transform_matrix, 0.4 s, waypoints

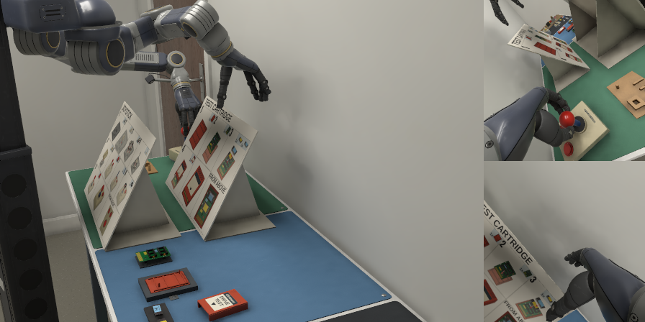R 392 -330 322, 0 0 -100, 100 0 0, 96, tips 15 -12 123, 21 106 124, 4 106 125, -13 107 122, -28 104 102. L 517 161 112, 1 0 -100, 23 97 0, 27, tips 15 -25 124, 24 -67 125, 6 -67 125, -10 -43 56, -22 -42 51. Base. Camera -440 -1483 666, 55 76 -34, 80 -59 -4
right matrix: 0.000 1.000 -0.002 0.392 1.000 0.000 -0.002 -0.330 -0.002 -0.002 -1.000 0.322; gripper: 0.096; thumb: 0.015 -0.012 0.123; index: 0.021 0.106 0.124; middle: 0.004 0.106 0.125; ring: -0.013 0.107 0.122; little: -0.028 0.104 0.102
left matrix: -0.973 0.230 0.005 0.517 0.230 0.973 -0.002 0.161 -0.006 -0.001 -1.000 0.112; gripper: 0.027; thumb: 0.015 -0.025 0.124; index: 0.024 -0.067 0.125; middle: 0.006 -0.067 0.125; ring: -0.010 -0.043 0.056; little: -0.022 -0.042 0.051
base: 0.000 0.000 0.000

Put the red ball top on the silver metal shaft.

right matrix: 0.000 1.000 -0.001 0.392 1.000 0.000 -0.001 -0.331 -0.001 -0.001 -1.000 0.322
left matrix: -0.695 0.719 0.003 0.518 0.719 0.695 0.001 0.161 -0.002 0.003 -1.000 0.110; gripper: 0.013; thumb: 0.015 -0.040 0.120; index: 0.023 -0.058 0.123; middle: 0.006 -0.060 0.123; ring: -0.010 -0.044 0.056; little: -0.021 -0.041 0.052
base: 0.000 0.000 0.001
